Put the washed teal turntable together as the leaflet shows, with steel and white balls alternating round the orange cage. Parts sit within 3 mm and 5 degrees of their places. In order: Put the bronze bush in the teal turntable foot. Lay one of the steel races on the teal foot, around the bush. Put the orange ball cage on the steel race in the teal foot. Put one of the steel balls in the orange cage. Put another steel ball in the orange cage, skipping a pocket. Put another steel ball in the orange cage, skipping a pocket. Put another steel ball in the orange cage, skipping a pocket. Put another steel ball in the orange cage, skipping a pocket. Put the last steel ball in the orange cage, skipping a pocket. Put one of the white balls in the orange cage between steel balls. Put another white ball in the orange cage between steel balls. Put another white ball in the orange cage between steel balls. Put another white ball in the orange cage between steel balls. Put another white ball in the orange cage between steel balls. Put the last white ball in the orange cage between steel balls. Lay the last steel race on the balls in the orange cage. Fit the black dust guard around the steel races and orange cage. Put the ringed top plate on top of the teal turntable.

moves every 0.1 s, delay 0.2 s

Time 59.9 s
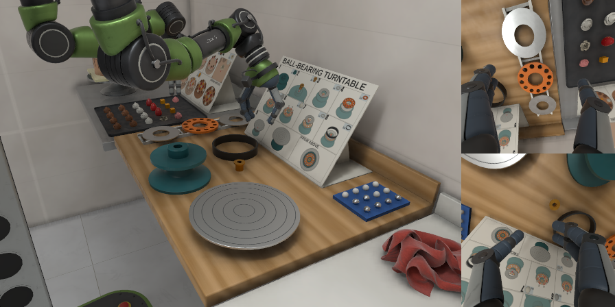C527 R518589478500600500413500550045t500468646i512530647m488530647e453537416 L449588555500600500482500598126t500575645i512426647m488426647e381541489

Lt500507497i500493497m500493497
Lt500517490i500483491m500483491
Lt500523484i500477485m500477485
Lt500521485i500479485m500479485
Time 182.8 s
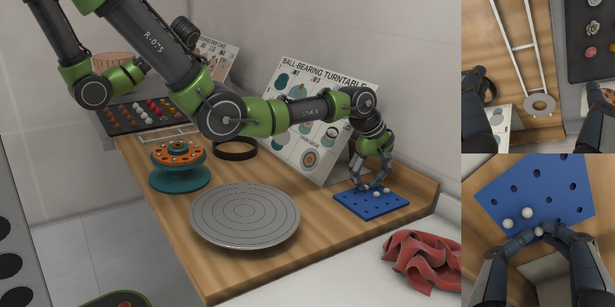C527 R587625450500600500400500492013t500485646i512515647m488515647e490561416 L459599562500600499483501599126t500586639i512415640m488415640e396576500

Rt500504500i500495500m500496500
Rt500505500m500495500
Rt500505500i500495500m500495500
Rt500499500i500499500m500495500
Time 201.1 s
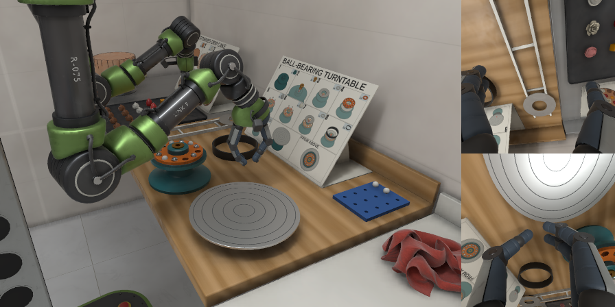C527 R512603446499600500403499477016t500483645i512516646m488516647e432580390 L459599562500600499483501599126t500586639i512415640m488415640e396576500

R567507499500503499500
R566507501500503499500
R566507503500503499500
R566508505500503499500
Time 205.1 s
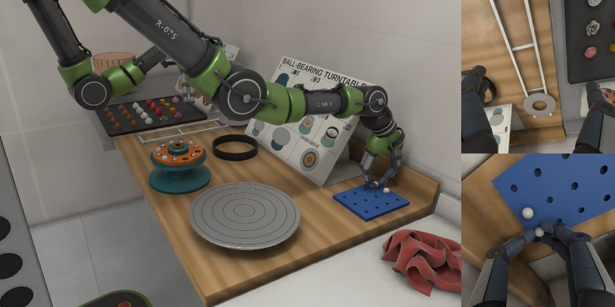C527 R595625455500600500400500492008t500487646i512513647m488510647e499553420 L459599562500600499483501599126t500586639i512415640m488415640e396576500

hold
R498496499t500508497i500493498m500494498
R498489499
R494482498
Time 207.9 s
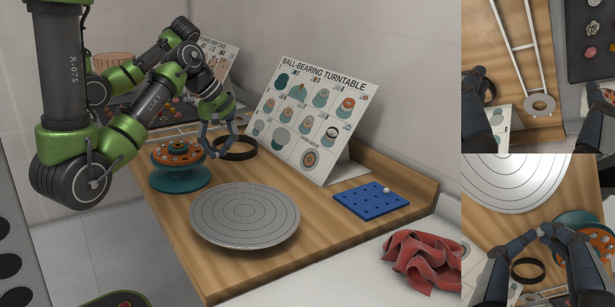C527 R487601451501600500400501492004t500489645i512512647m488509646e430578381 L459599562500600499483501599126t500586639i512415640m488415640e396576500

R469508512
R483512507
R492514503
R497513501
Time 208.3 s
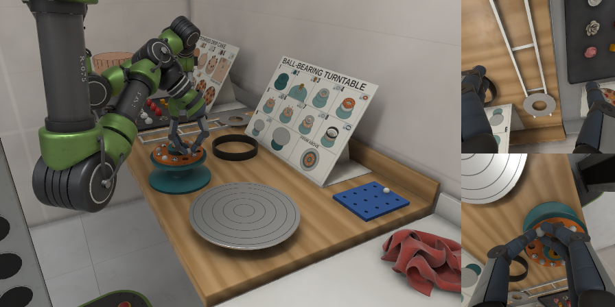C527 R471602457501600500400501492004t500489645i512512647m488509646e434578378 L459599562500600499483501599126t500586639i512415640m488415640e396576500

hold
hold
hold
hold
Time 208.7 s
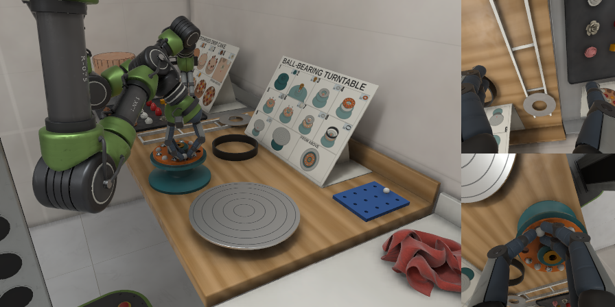C527 R469606458500600500400500492004t500489645i512512647m488509646e434578377 L459599562500600499483501599126t500586639i512415640m488415640e396576500

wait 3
Rt500503498i500496498m500498499
Rt500499500i500499500m500499500
Rt500499500i500502500m500502500
Rt500498500i500503500m500503500
Rt500496500i500504500m500504500
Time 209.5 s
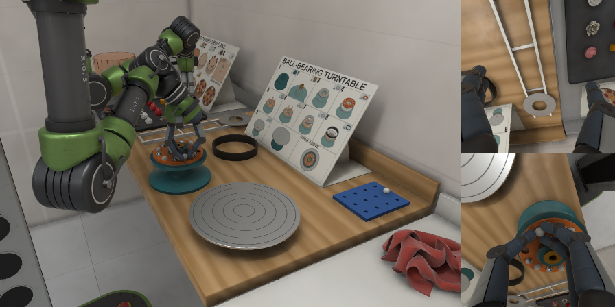C527 R469606458500600500400500492006t500488645i512513647m488509646e434578377 L459599562500600499483501599126t500586639i512415640m488415640e396576500

Rt500496500i500504500m500504500
Ri500501500m500504500
Rt500498500
R499495499
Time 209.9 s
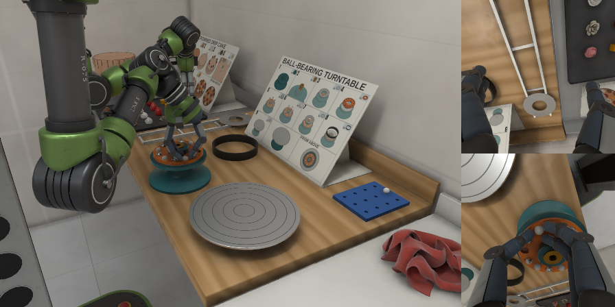C527 R469606458500600500400500492013t500485645i512517647m488513646e434578377 L459599562500600499483501599126t500586639i512415640m488415640e396576500

R499488499
R505483499
R514484498
R529489497
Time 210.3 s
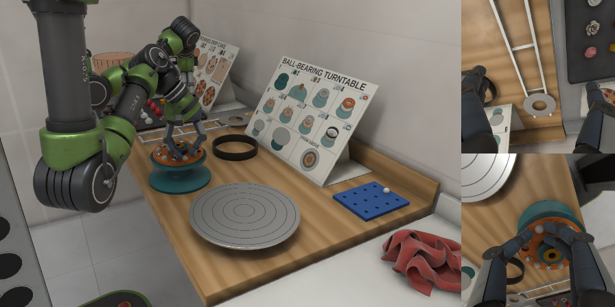C527 R469604458500600500400500492015t500483645i512516647m488515646e434578377 L459599562500600499483501599126t500586639i512415640m488415640e396576500

R545494495
R557498494
R564501493
R566503494
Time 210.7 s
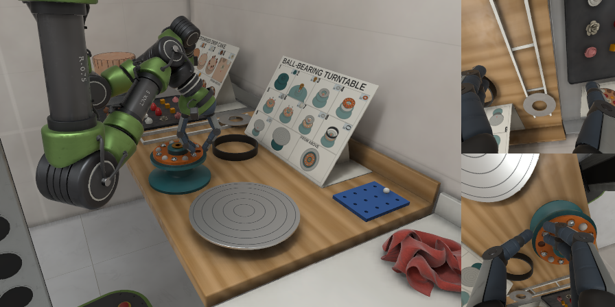C527 R480600457499600500400499492015t500483645i512516647m488515646e433579382 L459599562500600499483501599126t500586639i512415640m488415640e396576500

R567504494
R567505493
R567505493
R567506493
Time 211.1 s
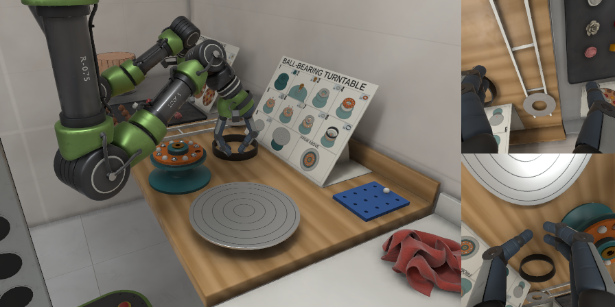C527 R504601455499600500400499492015t500483645i512516647m488515646e435580391 L459599562500600499483501598126t500586639i512415640m488415640e396576500

R566506493
R566507493
R566507494
R566508494
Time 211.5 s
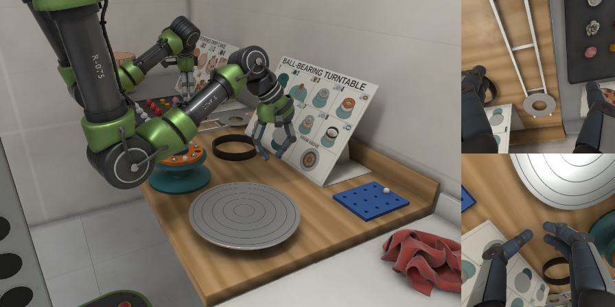C527 R527603453499600500400499492015t500483645i512516647m488515646e445579401 L459599562500600499483501599126t500586639i512415640m488415640e396576500

R566508494
R566509494
R566509494
R566509494
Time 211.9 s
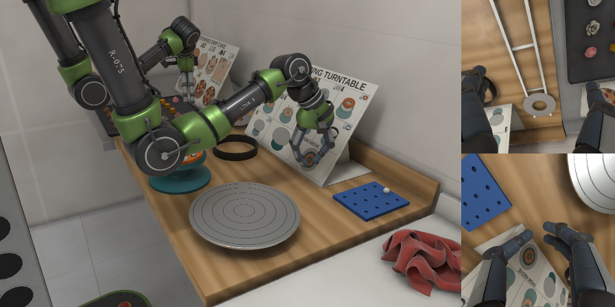C527 R551607451499600500400499492015t500483645i512516647m488515646e460576408 L459599562500600499483501599126t500586639i512415640m488415640e396576500

R565510494
R565511495
R565512494
R560513495
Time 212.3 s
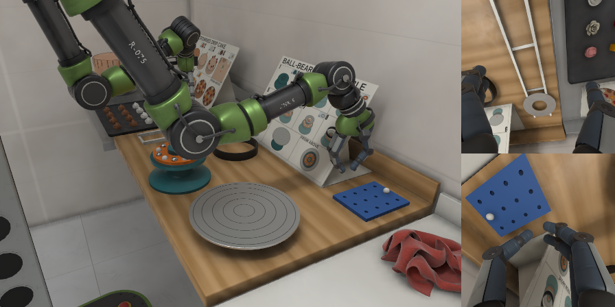C527 R575610448499600500400499492016t500483645i512516647m488515646e477569412 L459599562500600499483501599126t500586639i512415640m488415640e396576500

R553515496
R538516497
R521516499
R508512500
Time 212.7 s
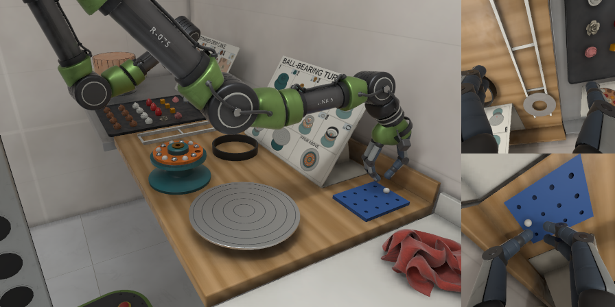C527 R596615446499600500400499492016t500483645i512516647m488515646e495557416 L459599562500600499483501599126t500586639i512415640m488415640e396576500

R501507500
hold
R498500500
hold
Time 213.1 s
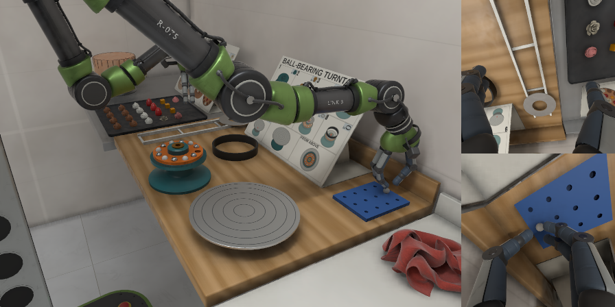C527 R600620446499600500400499492016t500483645i512516647m488515646e501552417 L459599562500600499483501599126t500586639i512415640m488415640e396576500

hold
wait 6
R498504500
R498510500
R498514500
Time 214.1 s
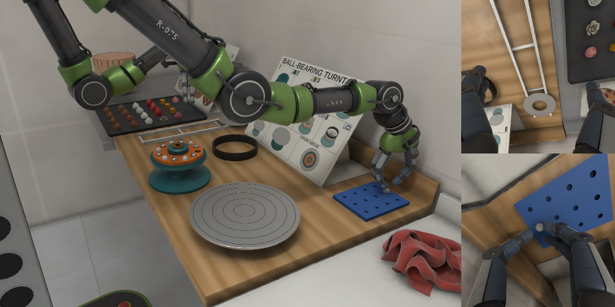C527 R600620446500600500400500492016t500483645i512516647m488515646e501552417 L459599562500600499483501599126t500586639i512415640m488415640e396576500

R498514500
R498509500
hold
hold
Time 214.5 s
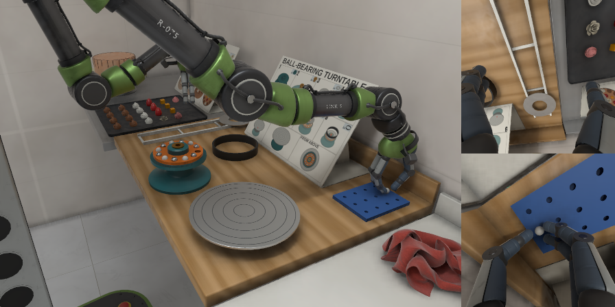C527 R600624446500600500400500492016t500483645i512516647m488515646e502551417 L459599562500600499483501599126t500586639i512415640m488415640e396576500

hold
Rt500504500i500495500m500495500
hold
Rt500504500i500495500
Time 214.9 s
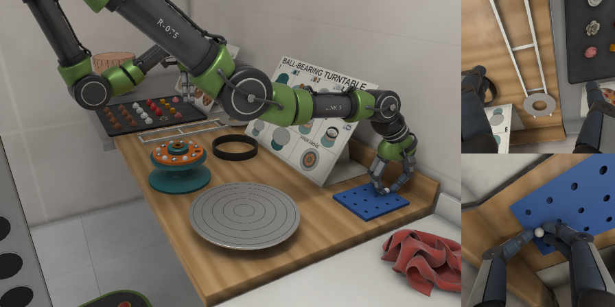C527 R599625447500600500400500492015t500483645i512516647m488515646e502551417 L459599562500600499483501599126t500586639i512415640m488415640e396576500

Rt500504500i500495500m500495500
Rt500499500i500499500m500495500
Rt500501500i500499500m500499500
Rt500504498i500496498m500498498
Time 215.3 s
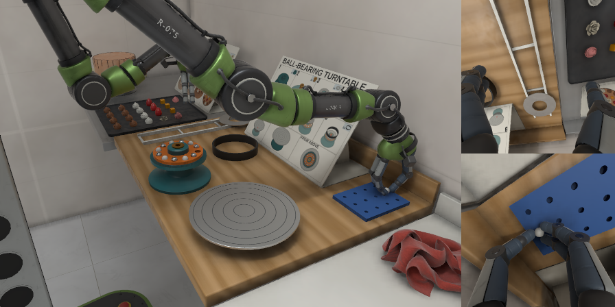C527 R599625447500600500400500492007t500487646i512512647m488510647e502551417 L459599562500600499483501598126t500586639i512415640m488415640e396576500

Rt500508497i500494498m500497498
Rt500509496i500493497m500495497
Rm500495498
R498496499
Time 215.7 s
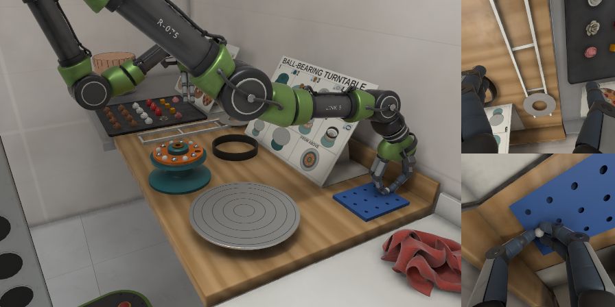C527 R599625447500600500400500492005t500488645i512511647m488510646e502551417 L459599562500600499483501599126t500586639i512415640m488415640e396576500

R498488499
R493481499
R483478500
R467480501500501500500
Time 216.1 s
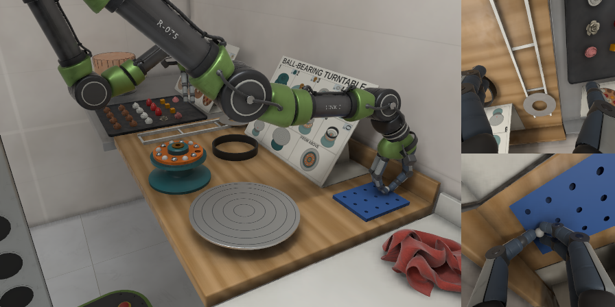C527 R599623446500600500400500492004t500488644i512511646m488509646e501552417 L459599562500600499483501598126t500586639i512415640m488415640e396576500

R452481502500502500500
R441482503500502500500
R434483505500502500500
R432484506
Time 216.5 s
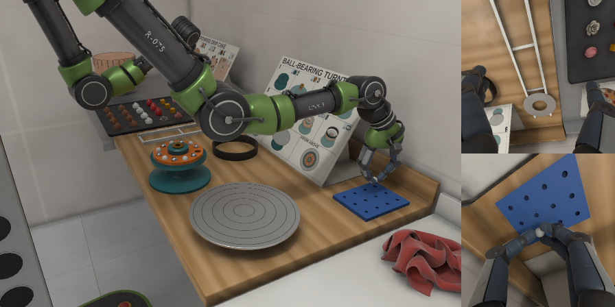C527 R588616447500600500400500493004t500488644i512511646m488509646e491561415 L459599562500600499483501598126t500586639i512415640m488415640e396576500

R432486507500502501500
R432487508500502501500
R432488509500502501500
R432488510500502501500
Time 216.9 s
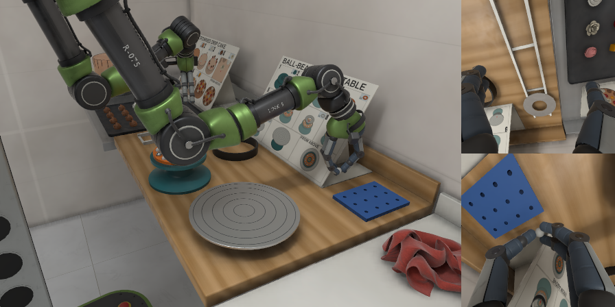C527 R564611449501600500400501495004t500488644i512511646m488509646e472572411 L459599562500600499483501598126t500586639i512415640m488415640e396576500

R432488510
R433489511500502501500
R433490512
R433491514499502501500
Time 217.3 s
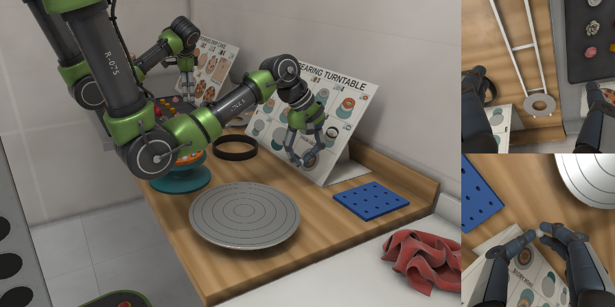C527 R541607452501600500400501497004t500488644i512511646m488509646e456577406 L459599562500600499483501598126t500586639i512415640m488415640e396576500

R432491514499502501500
R433491515500502501500
R433492516500502501500
R433493517500502501500
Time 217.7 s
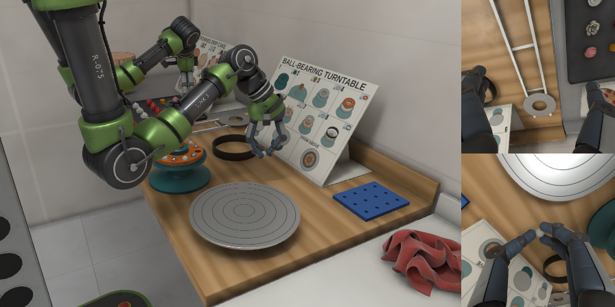C527 R517603457501600500400501500004t500488644i512511646m488509646e444579401 L459599562500600499483501598126t500586639i512415640m488415640e396576500

R433494518500502501500
R435495519500502501500
R439498519500502501500
R449502517
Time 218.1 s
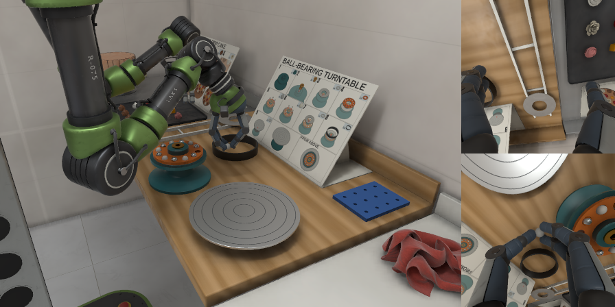C527 R494601463501600500400501502004t500488644i512511646m488509646e438580395 L459599562500600499483501599126t500586639i512415640m488415640e396576500

R464507512500501501500
R479512507500501501500
R490515502t500506498i500492497
R496513500
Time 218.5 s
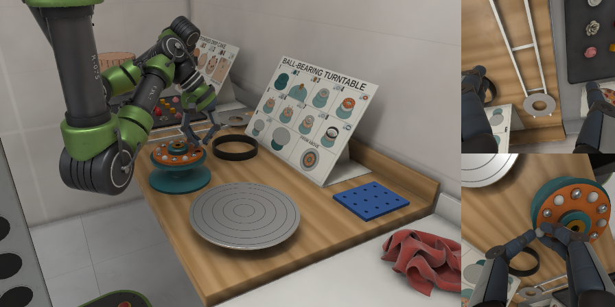C527 R477602469501600500400501504004t500488644i512511646m488509646e437580393 L459599562500600499483501599126t500586639i512415640m488415640e396576500

hold
hold
hold
hold
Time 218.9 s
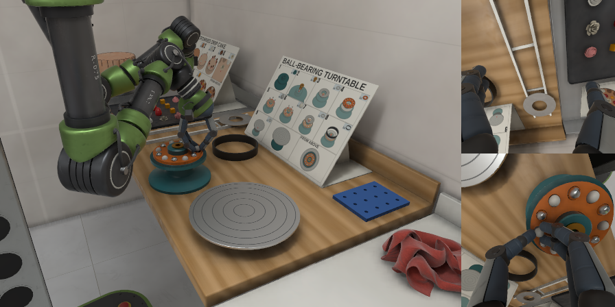C527 R476606469500600500400500505005t500488645i512511646m488509646e437580392 L459599562500600499483501599126t500586639i512415640m488415640e396576500

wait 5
R500500499
hold
hold
hold
Rt500505498i500494498m500497499
Rt500502499i500498499m500499499
Rt500499500i500501500m500501500
Rt500498500i500502500m500502500
Rt500497500i500503500m500503500
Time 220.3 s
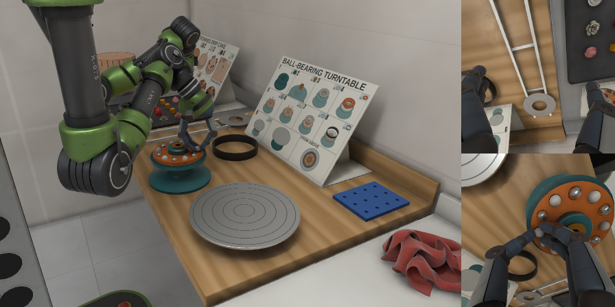C527 R476606469500600500400500505006t500487645i512511647m488509646e437580392 L459599562500600499483501599126t500586639i512415640m488415640e396576500

Rt500497500i500503500m500504500
hold
Ri500503500m500504500
R500498500t500499501m500503501
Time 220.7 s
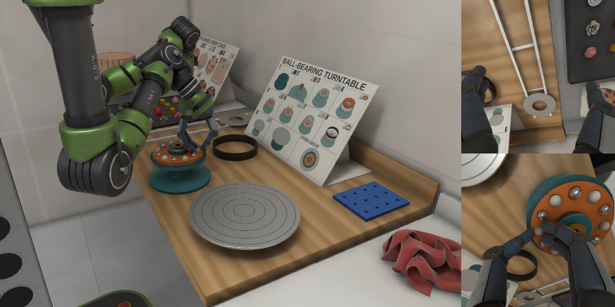C527 R476606469500600500400500505012t500484645i512514647m488513646e437580392 L459599562500600499483501599126t500586639i512415640m488415640e396576500

R500491500
R501484499500501500500t500499500
R510479495500504500500m500501500
R522480491500507500500t500499500
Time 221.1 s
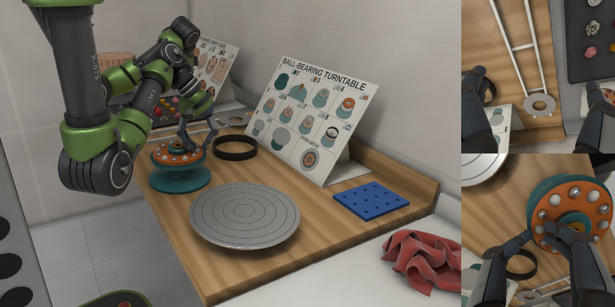C527 R476604469500600500400500505016t500483646i512517647m488516647e437580392 L459599562500600499483501599126t500586639i512415640m488415640e396576500

R539483486500510500500
R551487482500511500500
R559490478500512500500
R561492477500512500500
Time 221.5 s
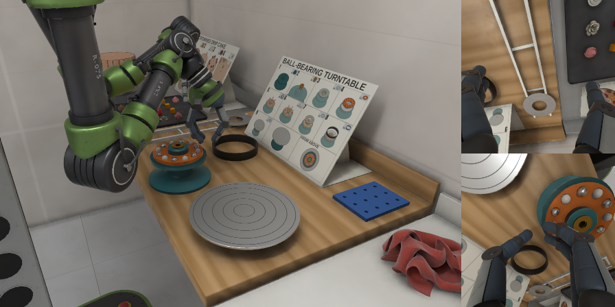C527 R485598466500600500401500513017t500482645i512517647m488517647e438580396 L459599562500600499483501599126t500586639i512415640m488415640e396576500

R562494477500512499500
R562495478500512499500
R562496478499512499500
R562497478499512499500
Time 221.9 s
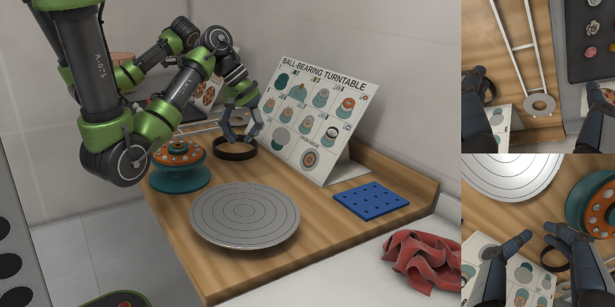C527 R507595458499600501404499528018t500482646i512517647m488517647e443579402 L459599562500600499483501599126t500586639i512415640m488415640e396576500

R560497478499512499500
R556498480500512499500
R544498484500511499500
R530498489500509499500
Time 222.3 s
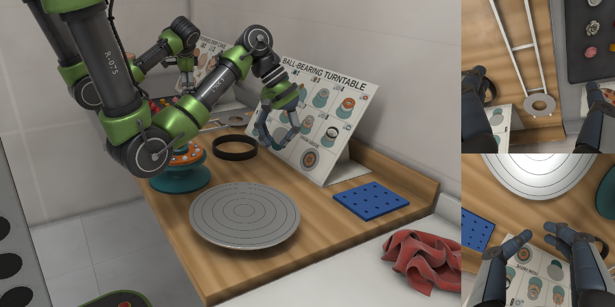C527 R529594451499600500409499542018t500482646i512517647m488517647e453578408 L459599562500600499483501598126t500586639i512415640m488415640e396576500

R515498494
R505499497
hold
hold
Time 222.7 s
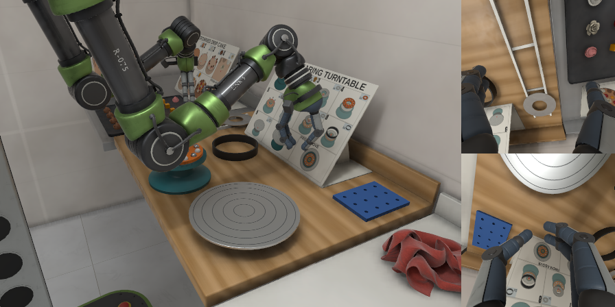C527 R539594447499600500414499550018t500482646i512517647m488517647e461576411 L459599562500600499483501599126t500586639i512415640m488415640e396576500

hold
hold
B498503494
B494508484
B489515472
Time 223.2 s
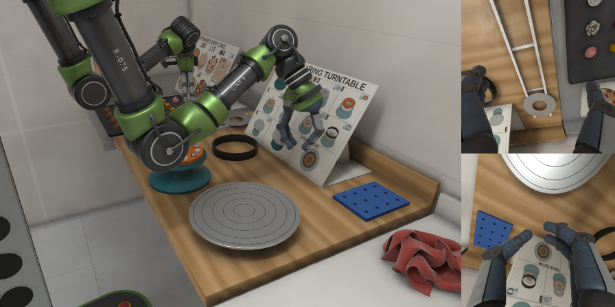C527 R539594447500600500414500550018t500482646i512517647m488517646e461576411 L459599562500600499483501599126t500586639i512415640m488415640e396576500

B485521461
B482527450
B479532441
B476536433
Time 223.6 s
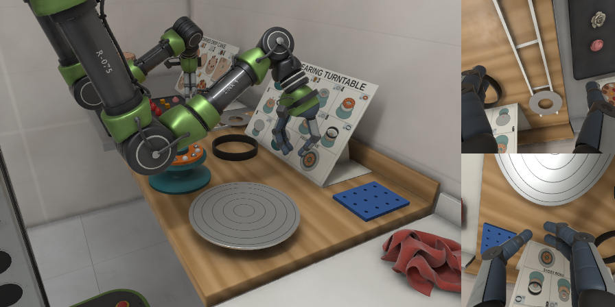C527 R534594438499600500417499556018t500482646i512517647m488517647e453576408 L463599559500600500490500600126t500586639i512415640m488415640e395576502

B474539427
B473542423
B472544420
R499499501 B472544419
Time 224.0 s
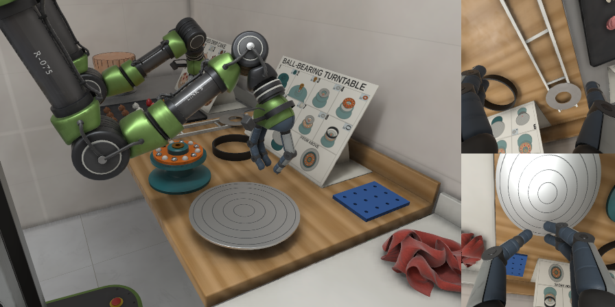C527 R517594418500600500430500571018t500482646i512517647m488517647e432576404 L470599550500600499509501600126t500586639i512415640m488415640e393576506

B472543420
B473541423
B474539427
B477536434
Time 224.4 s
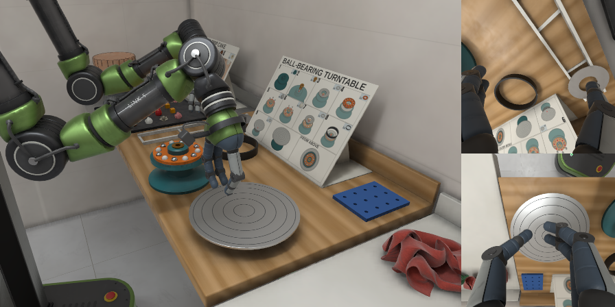C527 R491594398500600500448500585018t500482646i512517647m488517647e405576404 L476599537500600499532501595126t500586639i512415640m488415640e391576513

B479531442
B482526451
B486520461
B490514473
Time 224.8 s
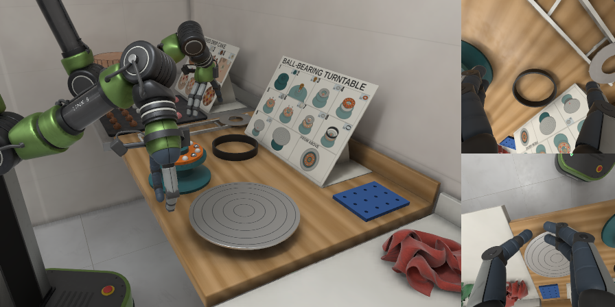C527 R467594386500600500466500594018t500482646i512517647m488517646e383576409 L479599526500600499550501587126t500586639i512415640m488415640e391576518

B494508485
hold
hold
hold
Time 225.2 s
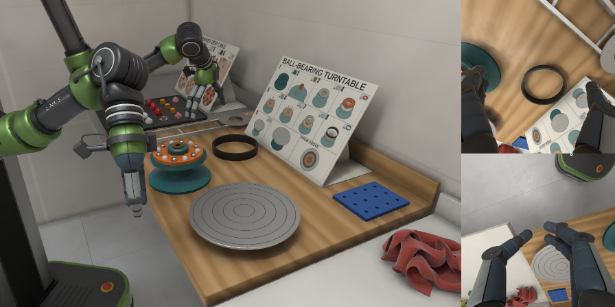C527 R455594383500600500474500597018t500482646i512517647m488517647e374576412 L480599521500600499557501582126t500586639i512415640m488415640e391576521

hold
hold
hold
hold
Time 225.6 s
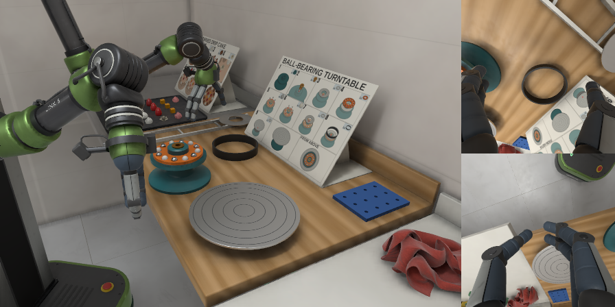C527 R456594382500600500474500597018t500482646i512517647m488517647e374576412 L480599520500600499557501582126t500586639i512415640m488415640e391576521

hold
hold
hold
hold
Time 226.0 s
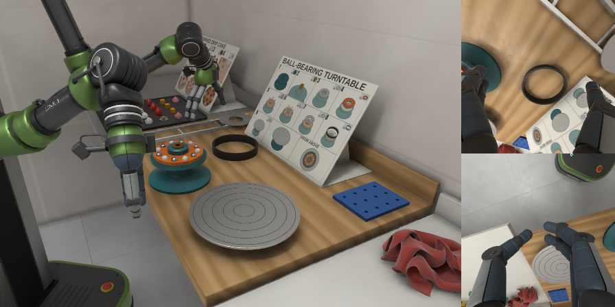C527 R455594382500600500474500597018t500482646i512517647m488517647e374576412 L480599521500600499557501582126t500586639i512415640m488415640e391576521

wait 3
Rt500494500i500506500m500506500 L502501507500496500500
L505503516500492500500
L512507532500486500500
L518511546500483500500
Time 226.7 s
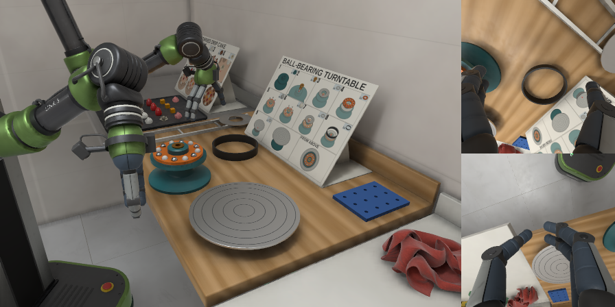C527 R455594382500600500474500597020t500481646i512518647m488518646e374576412 L480599521500600499556501583126t500586639i512415640m488415640e391576521

L522515558500481500500
L524516562500480500500
L524516563501480500500
L524517562501480500500
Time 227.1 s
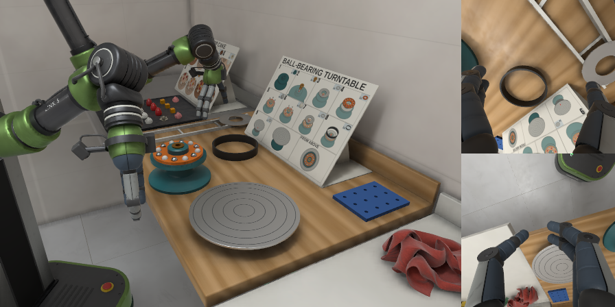C527 R455594382500600500474500597029t500476646i512523647m488522647e374576412 L486603535499600499540501592126t500586639i512415640m488415640e397574524

L524518562501480499500
L524520561501481499500
L522522556501481499500
L519524549501482500500
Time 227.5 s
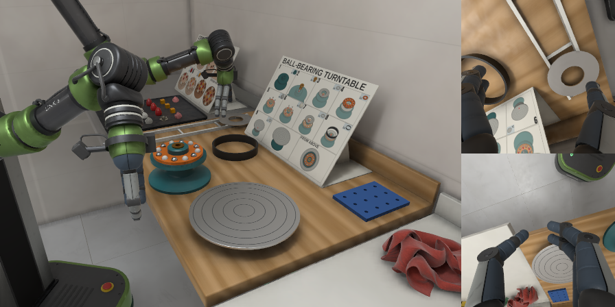C527 R455594383500600500474500597029t500476646i512523647m488523647e374576412 L495609557499600499516501599126t500586639i512415640m488415640e408570531

L512523533501486500500
L506520517501492499500
L501513505501496499500
hold
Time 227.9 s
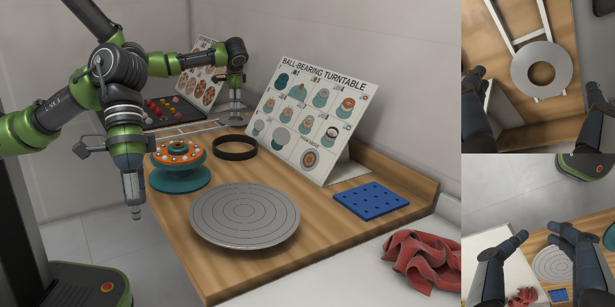C527 R455594383500600500474500597029t500476646i512523647m488523647e374576412 L502618575499600499495501600126t500586639i512415640m488415640e419562538

hold
hold
hold
hold
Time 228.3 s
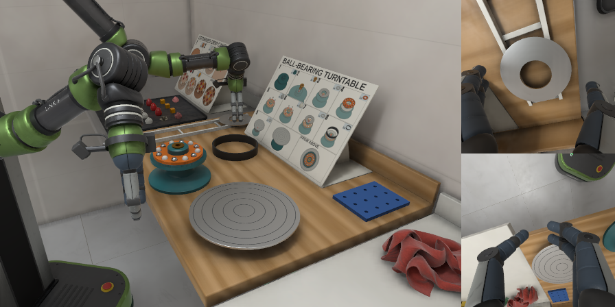C527 R455594383500600500474500597029t500476646i512523647m488523647e374576412 L502621576500600500491500600126t500586639i512415640m488415640e420561539

hold
hold
hold
L499498499
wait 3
L500505499
L501511499
L501515499
